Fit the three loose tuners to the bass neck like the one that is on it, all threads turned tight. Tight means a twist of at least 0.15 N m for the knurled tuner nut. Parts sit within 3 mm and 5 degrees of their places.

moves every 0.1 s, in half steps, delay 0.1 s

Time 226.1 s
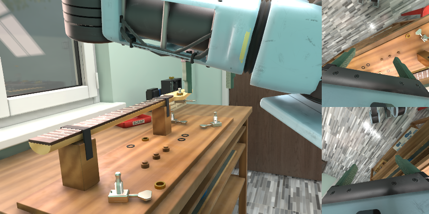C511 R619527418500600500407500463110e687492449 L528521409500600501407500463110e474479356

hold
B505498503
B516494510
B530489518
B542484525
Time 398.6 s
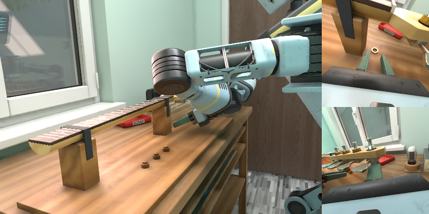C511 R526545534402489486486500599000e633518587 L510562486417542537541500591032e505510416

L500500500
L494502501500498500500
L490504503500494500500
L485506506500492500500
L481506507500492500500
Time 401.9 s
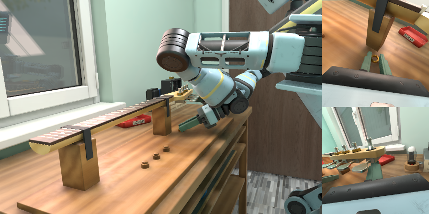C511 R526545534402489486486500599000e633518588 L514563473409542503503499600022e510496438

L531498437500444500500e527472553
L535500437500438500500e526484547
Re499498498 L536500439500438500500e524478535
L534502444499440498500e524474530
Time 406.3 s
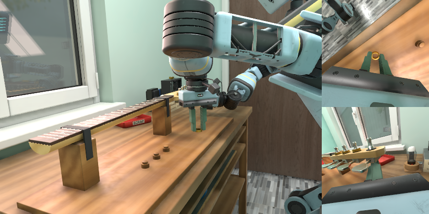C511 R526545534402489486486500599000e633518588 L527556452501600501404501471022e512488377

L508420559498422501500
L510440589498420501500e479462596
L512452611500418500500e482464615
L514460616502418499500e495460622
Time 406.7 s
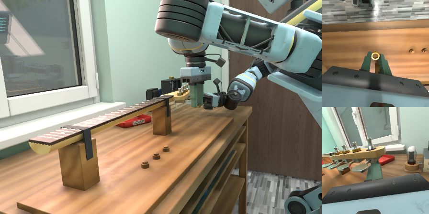C511 R526545534402489486486500599000e633518587 L528540467500600500437500423022e510479389

L514460616500418500500e506454614
L513460617501418502500e518454614
L513460617501418502500e526462612
L514460614501420502500e535466608
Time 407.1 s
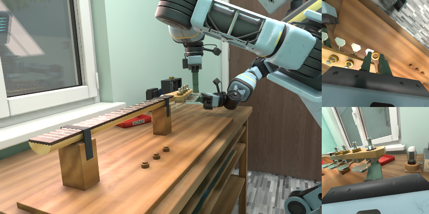C511 R526545534402489486486500599000e633518587 L531531493500600500494500400022e512470416

L514460614501420502500e544468603
L512460615503418501500
L507466611503418501500
L488490596501420502500
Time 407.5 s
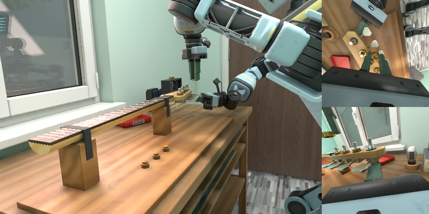C511 R526545534402489486486500599000e633518587 L535522519501600500553500415022e521463440

L468516575500426500500e536516571
L466526547500446500500
L472522521501468502500
L482514505501484502500
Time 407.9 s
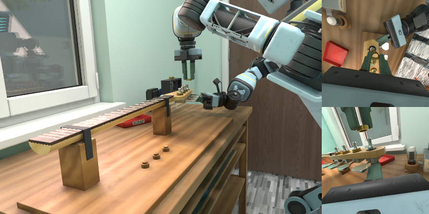C511 R526545534402489486486500599000e633518587 L530525533501600500586499449022e529466456

hold
hold
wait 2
L502506499
L502512499
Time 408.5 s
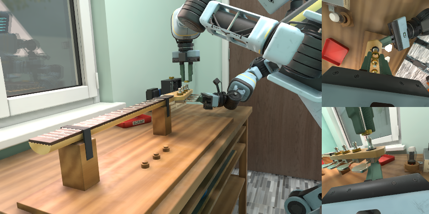C511 R526545534402489486486500599000e633518587 L528526534500600500588500453022e529467457

L502518499
L500522500
L500524500
L502522499
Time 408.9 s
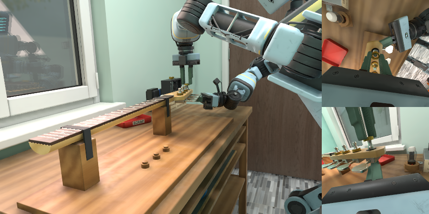C511 R526545534402489486486500599000e633518587 L528530534500600500588500452022e528469457

L502518499
L502512499
L501510497
hold
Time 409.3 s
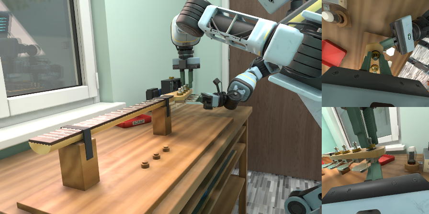C511 R526545534402489486486500599000e633518588 L528534534500600501588500453022e528471457

hold
L501506497500522500500
L501506497500546500500
L501506497500572500500e495508498
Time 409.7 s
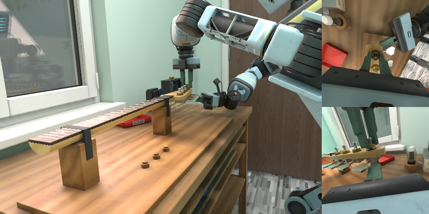C511 R526545534402489486486500599000e633518588 L528534534500600501582500443022e527471457

L500506500500594500500
L500506500500602500500
L500506500500602500500e491520500
L500506500500604500500
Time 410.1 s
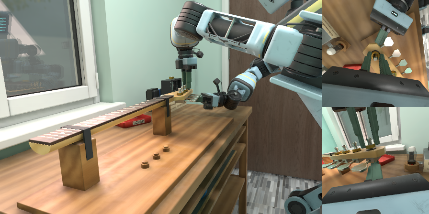C511 R526545534402489486486500599000e633518587 L528534534500600501528500404022e526474457

L501506502500604500500e494516496
L503506501502604499500
L503506501502604499500
L503506501500604500500e496514502
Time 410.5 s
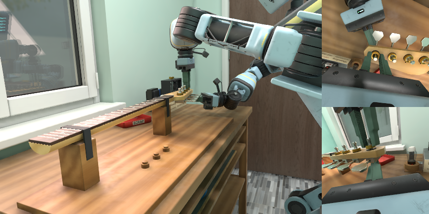C511 R526545534402489486486500599000e633518587 L528534534500600501452501412022e524477457

L503506501500604500500
L503504501502604499500
L503504501502604499500e495512498
L503504501500604500500
